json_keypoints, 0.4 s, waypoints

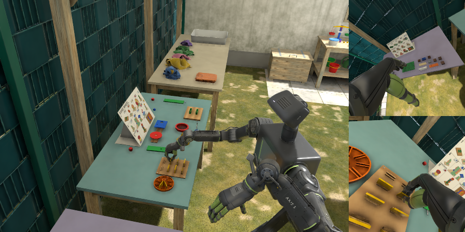R 490 -481 40, 0 0 -100, 95 -32 0, 0, tips 15 40 124, 24 54 125, 7 54 125, -10 41 63, -21 40 57. L 393 339 471, 0 0 -100, -100 0 0, 96, tips 15 12 123, 21 -106 124, 4 -106 125, -13 -107 122, -28 -104 102. Base. Camera 679 1007 1282, -12 -85 -52, -99 12 2
{"right": {"points": [490.2, -479.9, 159.7, 480.7, -477.3, 39.6, 499.6, -483.8, 39.7], "thumb": [14.9, 39.6, 123.8], "index": [24.0, 53.6, 125.4], "middle": [6.8, 53.6, 124.8], "ring": [-9.7, 40.5, 63.1], "little": [-20.9, 39.8, 57.0]}, "left": {"points": [393.1, 339.6, 590.9, 334.8, 339.4, 471.0, 450.8, 339.5, 470.8], "thumb": [15.1, 12.0, 123.1], "index": [21.1, -105.7, 124.2], "middle": [4.0, -106.2, 125.3], "ring": [-12.5, -106.9, 121.5], "little": [-28.1, -104.4, 102.2]}, "base": [0.0, 0.0, 0.000]}

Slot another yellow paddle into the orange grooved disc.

{"right": {"points": [491.3, -473.2, 196.1, 482.3, -470.1, 76.0, 501.2, -476.4, 76.1], "thumb": [16.7, 55.4, 117.4], "index": [21.9, 44.6, 121.6], "middle": [6.0, 46.3, 121.2], "ring": [-9.7, 40.6, 58.4], "little": [-20.9, 39.9, 54.2]}, "left": {"points": [392.8, 339.6, 591.0, 334.5, 339.3, 471.1, 450.5, 339.3, 470.9]}, "base": [-0.2, -0.2, 0.000]}
